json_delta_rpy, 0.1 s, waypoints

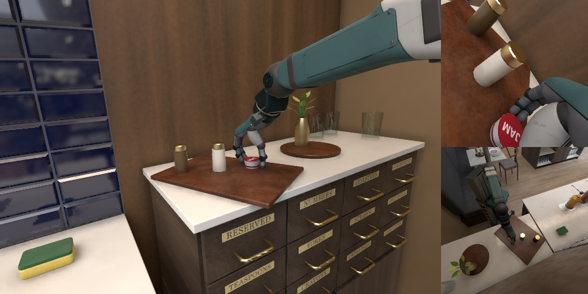R 436 -435 32, -10 -14 -98, 80 -60 0, 60, tips 16 9 124, 21 84 125, 4 84 125. Camera 355 189 228, 25 -94 -24, -97 -25 -5

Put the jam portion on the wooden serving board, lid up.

{"arm": {"position": {"x": 0.2, "y": 0.9, "z": 7.9}, "rotation": {"roll": -0.1, "pitch": 0.0, "yaw": -0.7}, "grip": 0.72, "thumb": {"thumb_x": 0.0, "thumb_y": -5.0, "thumb_z": 0.0}, "index": {"index_x": 0.5, "index_y": 4.5, "index_z": 0.1}, "middle": {"middle_x": 0.0, "middle_y": 6.0, "middle_z": 0.0}}}
